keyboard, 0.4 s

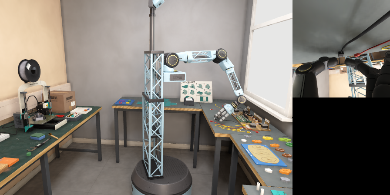R 690 606 1867, -72 67 17, -35 -14 -92, 18, tips 0 -22 158, 30 125 157, 0 19 160, -30 123 158. Base. Camera 635, 0 21 98, 100 0 0

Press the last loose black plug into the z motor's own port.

> f6
